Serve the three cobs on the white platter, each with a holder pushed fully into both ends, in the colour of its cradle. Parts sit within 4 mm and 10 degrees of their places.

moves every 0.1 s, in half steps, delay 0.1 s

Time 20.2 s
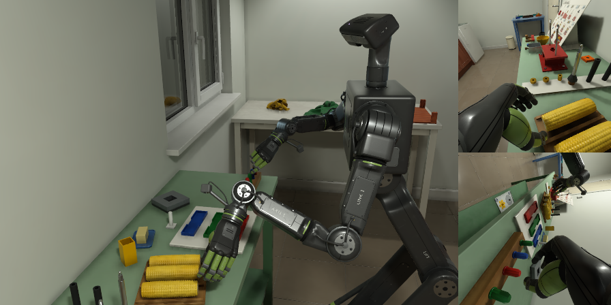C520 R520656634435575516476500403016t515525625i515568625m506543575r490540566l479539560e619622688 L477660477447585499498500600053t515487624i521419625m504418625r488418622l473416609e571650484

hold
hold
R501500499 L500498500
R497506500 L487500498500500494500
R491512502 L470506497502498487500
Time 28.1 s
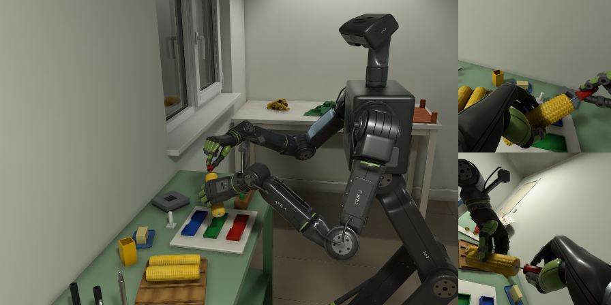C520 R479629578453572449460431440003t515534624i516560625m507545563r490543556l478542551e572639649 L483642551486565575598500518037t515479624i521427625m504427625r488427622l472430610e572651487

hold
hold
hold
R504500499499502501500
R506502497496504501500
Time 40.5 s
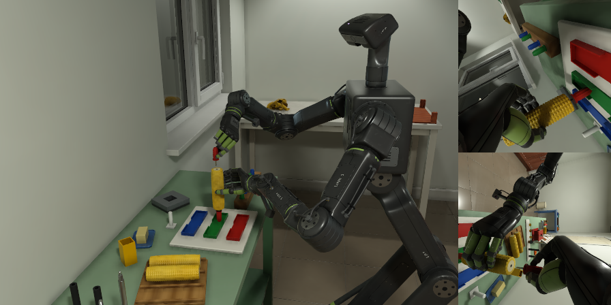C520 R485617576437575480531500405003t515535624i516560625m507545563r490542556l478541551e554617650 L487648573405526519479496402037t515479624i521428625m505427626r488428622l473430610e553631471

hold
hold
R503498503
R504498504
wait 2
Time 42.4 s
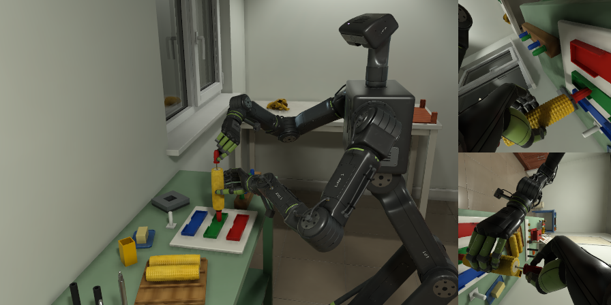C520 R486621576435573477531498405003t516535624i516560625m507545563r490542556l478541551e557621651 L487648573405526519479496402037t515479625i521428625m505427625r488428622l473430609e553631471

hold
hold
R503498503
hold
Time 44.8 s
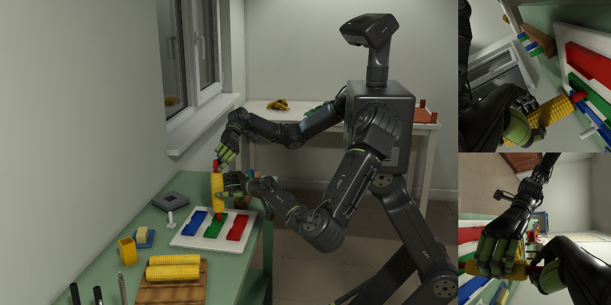C520 R486630577438573470531488406001t509536623i516560625m507545563r490542556l478541551e562627651 L487651573405526519479497402037t515479625i521427625m504427625r488428622l472430609e555633471

hold
hold
hold
R504494502t506526489i504474488
R504490502t502509497i501491497
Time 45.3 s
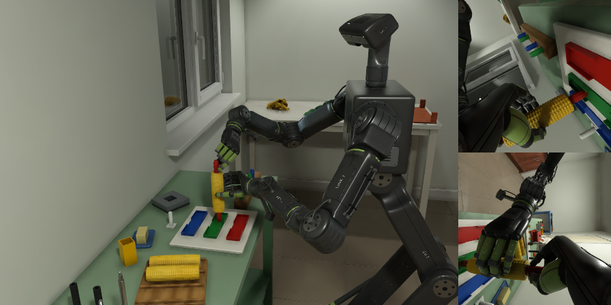C520 R486630577438573473531491405002t511535623i517560625m507545563r490542556l478541551e561626651 L487651573405526519479497402037t515479625i521428625m504427625r488428622l472430609e555633471

R508482503t500499500i500501500
R514472506t499497500i498503500
R522456512t499496500i499505500 L503494500
R527450521t501490500i499509500m500498503r500500503l500500503 L503488500
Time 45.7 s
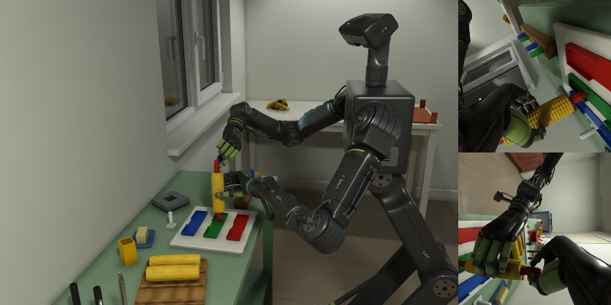C520 R489624578437573473531491405006t511533623i516562626m507545563r490542556l478541551e561625653 L487651573405526519479497402037t514479625i521428625m504427625r488428622l472430609e555633471

R532458541500502500500t503492501i499506500m500499503r500499504l500499503 L501474499503496497500
R537476561503504500500m499499509r500498507l501498506 L503464500506492492500
R539494581503506500500t503498501m499499507r500499504 L507466499511486482500e487492504
R537506594503506500500m500500503r500501504l500500503 L510472496515478472500e494502508
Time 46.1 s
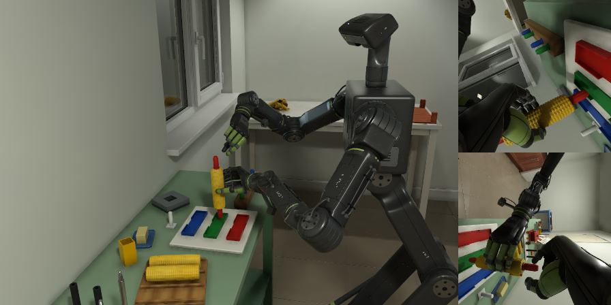C520 R496618590436573476528492404016t514525624i515569626m506543571r490541562l479539557e567623663 L488646572407532515485503401037t514479625i521428625m504427625r488427622l473430609e553631471

R537512599503506500500m500500502r500500502l500500502 L512480495521472467500e501514516
R537512599503506500500m500500502r500499503l500500502 L513486493521472464500e505520520
R537512596503508500500m500500502 L514486492521470464500e505522523
R537512596503508500500m500500502 L513486491523470463500
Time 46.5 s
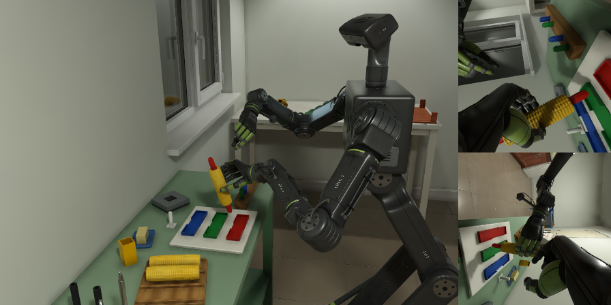C520 R504621613435573480523494403016t515524625i515569626m506543573r490540566l478539559e582624676 L490643570417555503510519402037t514479625i521428625m504427625r488427622l473430609e554635475

R537514596503506497500m500501502 L510488491523470463500
R537516594503506497500 L510488491523470463500
R534528588503508500500 L512492489523470463500
R535542579503508500500 L510496488523470463500
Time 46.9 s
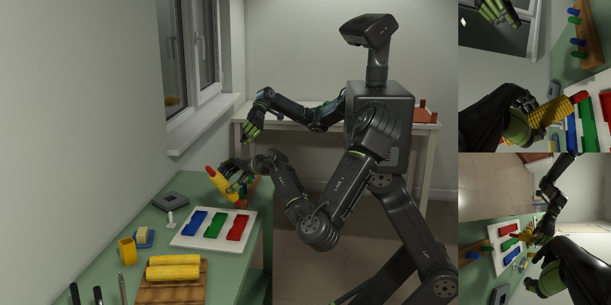C520 R512626634434574485518495402017t515524625i515569626m506544574r490540566l478539559e600621686 L493643568436577498538529412037t514479625i521428625m504427625r488427622l473430609e554639480

R534558569504508499500 L510504488523470463500
R531570564504508499500 L510512488523470463500
R533576559503506500500 L509520486523470463500
R533576559503506500500 L509524486521470464500t501472492l500502500
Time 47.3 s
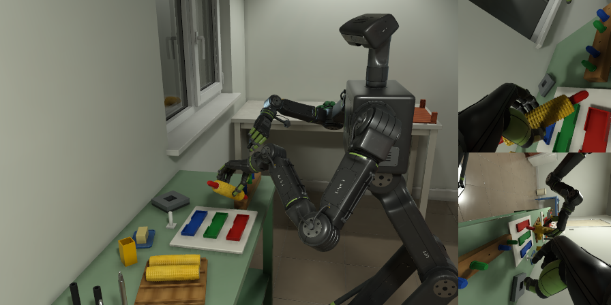C520 R519641649434574490513497401017t515524625i515569626m506544574r490540566l478539559e616621689 L496646566461592502565529430037t514479625i521428625m504427625r488427622l473430609e556643485

R530572557506508500500 L511526485521472464500
R529566549 L509526483523472463500
R523548536503504500500 L509526483521470461500
R513528520 L509526483520470463500
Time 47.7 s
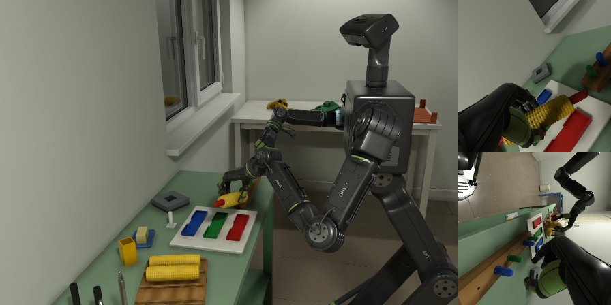C520 R525655660433574494509500400017t515524625i515569626m506544574r490540566l478539559e626622688 L499653563487598512586517451037t514479625i521428625m504427625r488428622l473430609e561646488

R505510509 L509526486520472465500
R503502500 L509524486518476470500
R503498497500502500500 L507516490515482478500
L505508493508490488500
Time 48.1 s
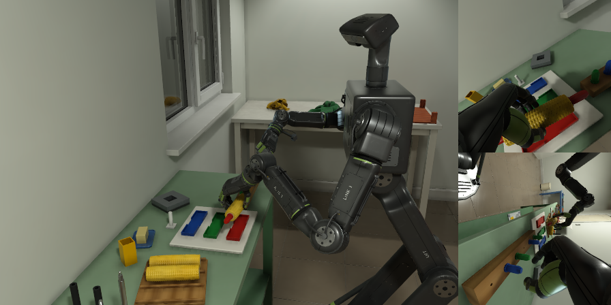C520 R525657662433574495508500400017t515524625i515569626m506544574r490540566l478539559e627622687 L501658561506596526595502469037t514479625i521428625m504427625r488428622l473430609e565649490

L503500494503496494500
hold
hold
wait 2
R500496497
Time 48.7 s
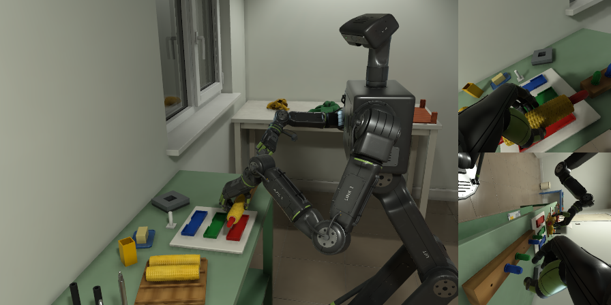C520 R526657662433574495507500400017t515524625i515569626m506544574r490540566l478539559e627622687 L501659561509596527596500471037t514479625i521428625m504427625r488428622l473430609e565650490

R500496494 L501498499
hold
Lt502472492r500505499
hold
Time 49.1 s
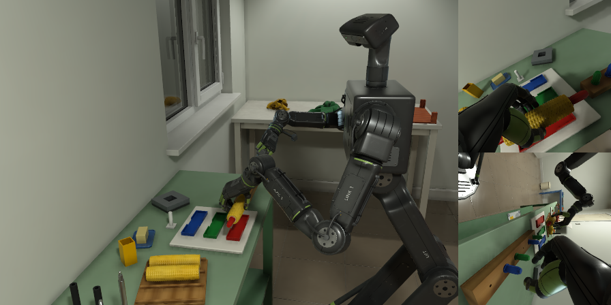C520 R525657661433574495507500400017t515524625i515569626m506544574r490540566l478539559e627622687 L501659561508596527596500471037t515479625i521428625m504427625r488428622l473430609e565650490

hold
L501508499500498500500
L501522499499496501500
L503536497497496500500
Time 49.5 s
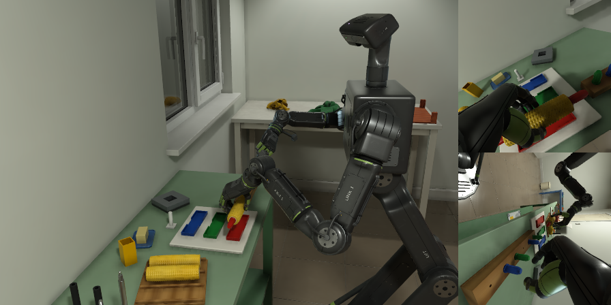C520 R525657661433574495507500400017t515524625i515569626m506544574r490540566l478539559e627622687 L501662561508596527596500472037t515479625i521428625m504427625r487428622l473431609e567650490

L503542497497494500500
L501538499499496501500
L503530500
L501522499
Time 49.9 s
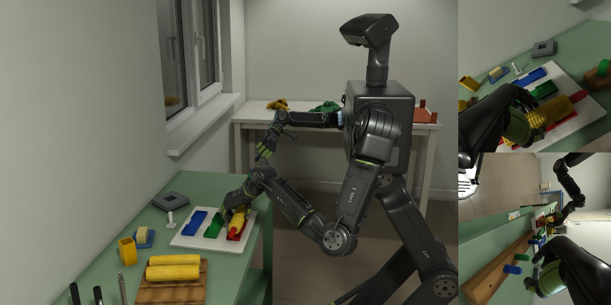C520 R525657661433574495507500400017t515524625i515569626m506544574r490540566l478539559e627622687 L501670561507596525597500474037t515479625i521428625m504427625r487428622l473431609e571652490

L503514497
L503506497
hold
hold
L500500494
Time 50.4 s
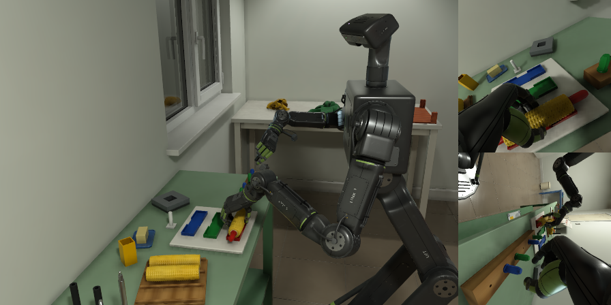C520 R525657661433574495507500400017t515524625i515569626m506544574r490540566l478539559e627622687 L501673561507596526597500474037t515479625i521428625m504427625r487428622l473430609e572652490

L500500492
hold
hold
hold
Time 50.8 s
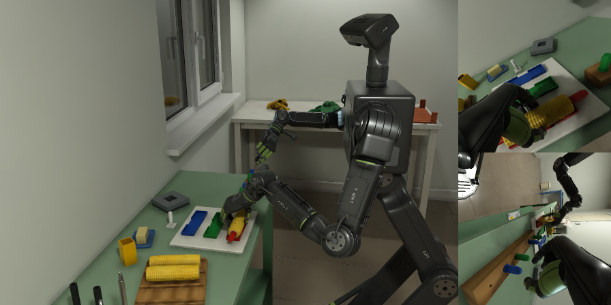C520 R525657661433574495507500400017t515524625i515569626m506544574r490540566l478539559e627622687 L501673561507596525597500474037t515479625i521428625m504427625r487428622l473430609e572652489

Lt500485497i500507499m500504499r500502499l500501500
L501496499t500499500i500501500m500501500r500501500l500501500
L501494499t500502500i500498500m500498500r500498500l500498500
L501490499t500504500i500496500m500496500r500496500l500495500
L501478499500498500500t500509500i500490500m500490500r500491500l500490500
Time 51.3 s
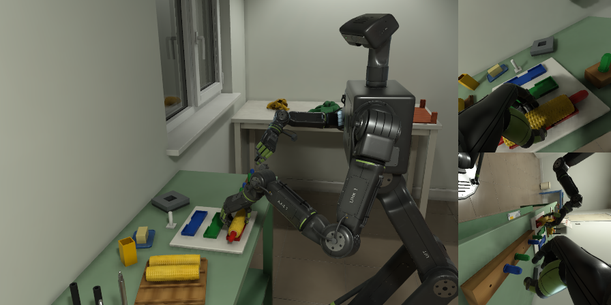C520 R525657661433574495507500400017t515524625i515569626m506544574r490540566l478539559e627622687 L501672561507596525597500474042t515482625i521425626m504425625r487426622l473429609e571652489

L500464497t500508500i500492500r500492500l500490500
L498450489501492501500t500504500i500496500m500496500
L494442479503482503500l500495500e486494499
L490442468504468504500e491498502
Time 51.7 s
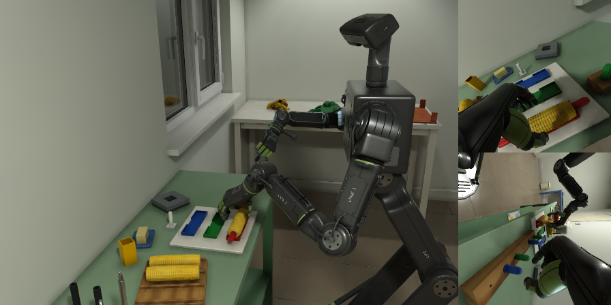C520 R525657661433574495507500400017t515524625i515569626m506544574r490540566l478539559e627622687 L500662559504596527598501482056t515489625i521418626m504418625r487418622l473418609e568651490

L488446457504458504500
L485454448507452505500
L481464441507450505500
L480476437507450505500
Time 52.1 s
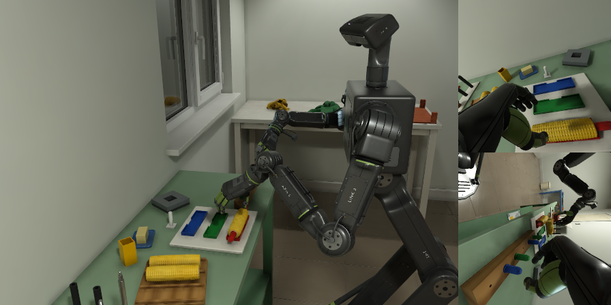C520 R525657661433574495507500400017t515524625i515569626m506544574r490540566l478539559e627622687 L496652548490595531598505517055t515488625i521419626m504418625r487418622l473416609e569652491

L477482434505450506500
L477488431505450506500
L477490431505450506500
L477494431505450506500
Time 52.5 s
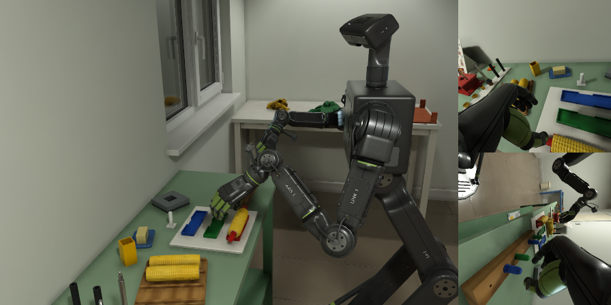C520 R525657661433574495507500400017t515524625i515569626m506544574r490540566l478539559e627622687 L490649533474592529584507553055t515488625i521419626m504418625r487418622l473416609e572653493

L479498433505450506500e500502508
L479506433507450505500e500502508
L477512434507450505500e499502514
L477518434505450506500
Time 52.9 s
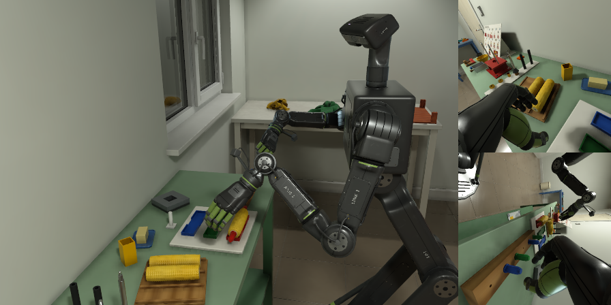C520 R525657661433574495507500400017t515524625i515569626m506544574r490540566l478539559e627622687 L485650518461589522558506581055t515488625i521419626m504418625r487418622l473416609e572654496

L476518435505448506500
L476518435505448506500
L477516437505450506500
L480516440505454506500
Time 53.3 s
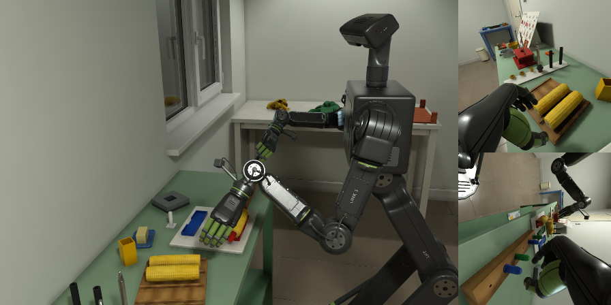C520 R525657661433574495507500400017t515524625i515569626m506544574r490540566l478539559e627622687 L479654504451587508522503598055t515488625i521419626m504418625r487418622l473416609e570654501

L481514444504458504500e475492512
L486510458503468503500
L491504473503480503500
L496502487501490501500
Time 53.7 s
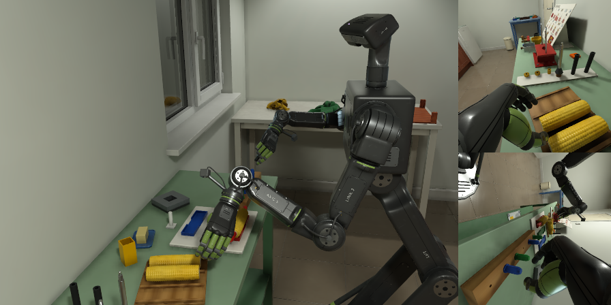C520 R525657661433574495507500400017t515524625i515569626m506544574r490540566l478539559e627622687 L475656494447585499497500600055t515488625i521419626m504418625r487418622l473416609e566653503

hold
hold
hold
R500500497 L485506495502500493500
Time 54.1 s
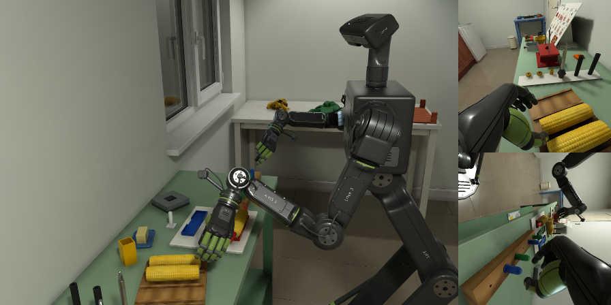C520 R525657661433574495507500400017t515524625i515569626m506544574r490540566l478539559e627622687 L475657494447585498496500600055t515488625i521419626m504418625r487418622l473416609e566653504

R497504497 L464514493501500483500
R493510498 L440524490501500475500
R490514498 L425530490501500469500
R487518498 L430530488501500469500
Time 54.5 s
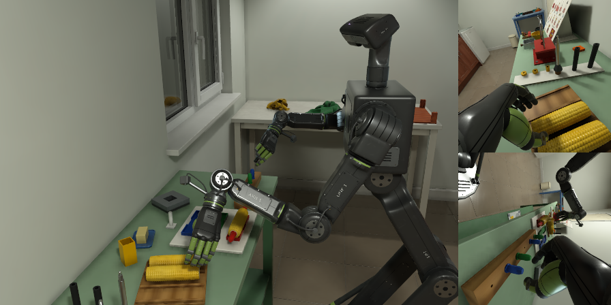C520 R524659661433574495507500400017t515524625i515569626m506544574r490540566l478539559e626624687 L463662492463593498495500600055t515488625i521419626m504418625r487418622l473416609e551645507

R487522495 L445526491501500477500
R492522497 L468524494500500489500
R492520497 L486522497
R494518497 L494516497500500500500
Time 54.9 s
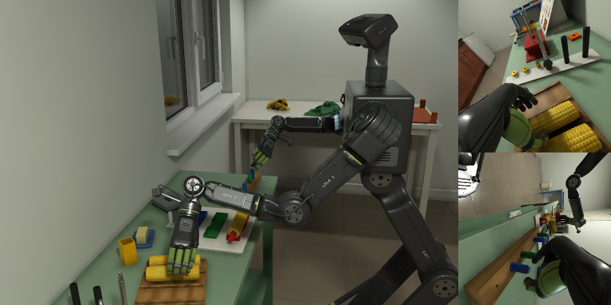C520 R521665661433574495507500400017t515524625i515569626m506544574r490540566l478539559e623627685 L454668491474597499495500600055t515488625i521419626m504418625r487418622l473416609e542637509

R497516497 L497510494
R499516499 L499506490
R500514500 L501502486
R501512499 L502502487
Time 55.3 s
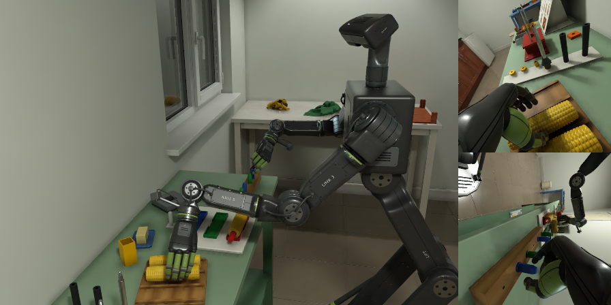C520 R520669661433574495507500400017t515524625i515569626m506544574r490540566l478539559e622629683 L454670490474597499495500600055t515488625i521419626m504418625r487418622l473416609e542637509

R501512499 L503504492
R501510499 L503510497t500499500
R501508499 L503518500
R500506497 L503520503
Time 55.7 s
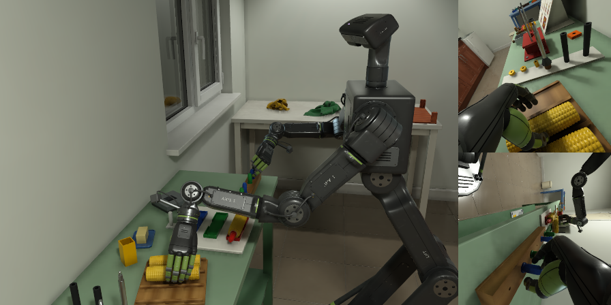C520 R520671661433574495507500400017t515524625i515569626m506544574r490540566l478539559e622630682 L454671490474596499495499600058t516491625i521419626m504418625r487418622l473416609e542637509

R500504497 L503516500t499495500
L501504499t499497499
Lt499497499
L501498499
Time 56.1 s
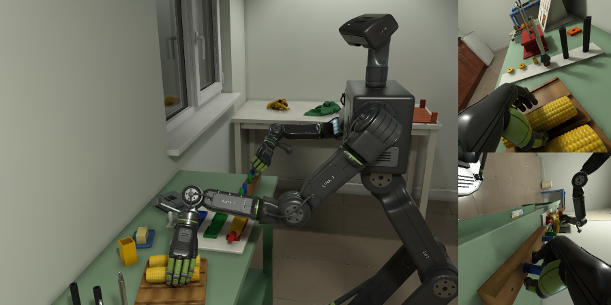C520 R520672661433574495507500400017t515524625i515569626m506544574r490540566l478539559e622631682 L454674490474597499495500600054t515487624i521419626m504418625r487418622l473416609e542637509

hold
hold
Rt500506500i500494500 Lt500494500i500505500m500505500r500505500l500506500
Lt500495501
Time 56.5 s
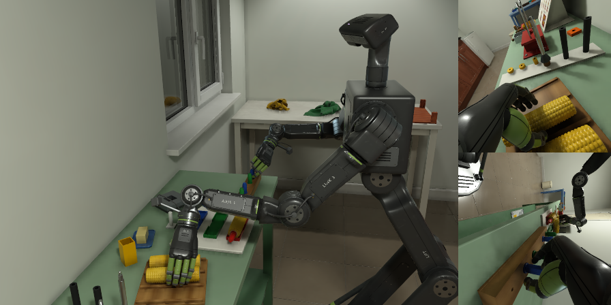C520 R520672661433574495507500400016t515525625i515568626m506544574r490540566l478539559e622631682 L454674490474597499495500600052t514486624i521419626m504419625r487419622l473418609e542637509

Ri500494500 Lt500501501i500505500m500505500r500505500l500506500
Rt500505500i500494500 Li500506500m500505500r500505500l500505500
Rt500504500i501494500 Li500501500m500505500r500505500l500506500
Rt500505500i500499500 Li500499500m500505500r500505500l500505500
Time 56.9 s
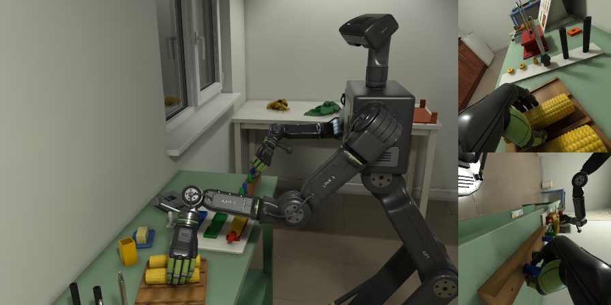C520 R520672661433574495507500400006t515531625i515562626m506544574r490540566l478539559e622631682 L454674490474597499495500600045t514486625i521426626m504426625r487426622l473426609e542637509

Rt500505499i501493498 Lm500502500r500505500l500505500
Rt502516494i503482493m500500497r500500498l501500498 Lt501492499i500506499r500505500l500502500
Rt503525490i505473488r500500497 Lt502481497i499512498m500503499
Rt503527488i505471486m500500497l501501497 Lt502472494i499517497m500506498r500504499l500501500
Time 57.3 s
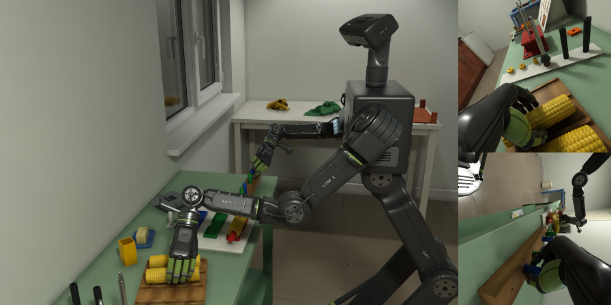C520 R520672661433574495507500400004t515533624i516560626m506544572r490540564l479539558e622631682 L454674490474597499495500600040t515483624i521428625m504428625r487429622l473430609e542637509

R501496499t503527489m500500497r500500497 Lt502472493i499515497m500507498r501505499
R501490499i505471487m500500497r500500497l501500498 L503492497t502471492i500517496m500509497r501506498l499503500
R503482500m500500497l500500498 L503482497
R503470500m500500497r500500497l500500498 L501470499500502500500m500509498
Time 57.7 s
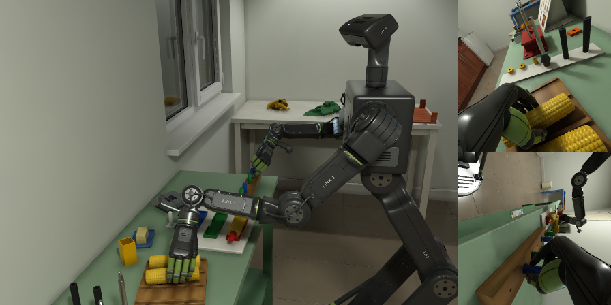C520 R520671661433574495507500400003t515534624i516560626m506544569r490540561l479540555e622630683 L454673490474597499495500600038t516481624i521429625m504429625r488430622l472432609e542637509

R503460497 L503460503501504501500r500504499l500501500
R501446499497500497500m500500497r500501497l500501498 L508452512504510504500t500471492m500508498l501501500e508506488
R500434497492502497500 L515452522507518507500
R494428484485506495500t504527488m500500497r500501498l500501498e487478515 L521454535509528510500
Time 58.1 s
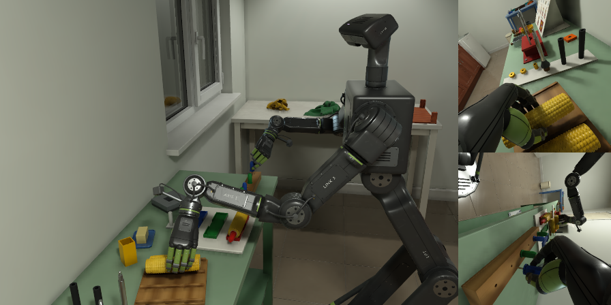C520 R520660661434575493506497400003t515533624i516559626m507544566r490541558l478541553e622626685 L455664493471596504503497600037t516481624i521429625m504429625r487430622l473432609e544639507

R483428467481510491500 L526456546512536513500
R470440443478510491500 L530458551512540516500
R459454423475510490500m500501498r500501499l500501499 L532462552513540518500
R453462413475510490500 L532470555515540516500
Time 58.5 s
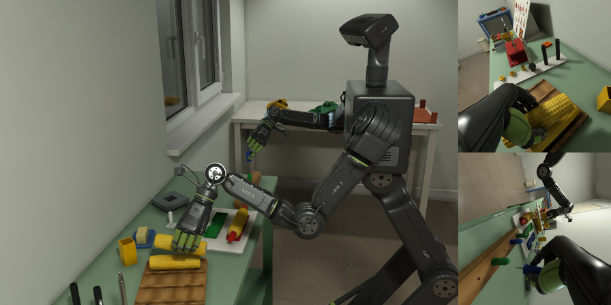C520 R514647649439578485498480402003t515533624i516559626m507544564r490541557l478542552e614626685 L461655505464591521533491594037t516481624i521429625m504429625r487430622l473432609e554646505

R450466410475510490500 L531476558514542515500
R452466409475512490500t504527489r500501499 L531480561514542515500
R453466410475512490500 L531482561515540516500e542520486
R453466410475510490500 L533482559515540516500
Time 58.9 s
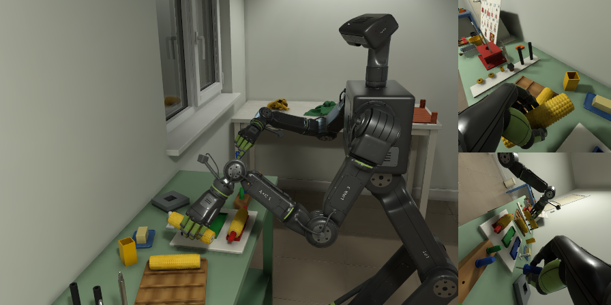C520 R502640629444579475488462408004t515533624i516559626m507545562r490542556l478542551e600631679 L468651520464584541562489578037t516481624i521429625m504429625r487430622l473432609e563652503

R452466409475510490500 L533482559515542516500t499471492
R452466409475512490500 L531484561515542516500
R451468412475512490500 L531484561515540516500
R453468413475510490500 L531484561515540516500
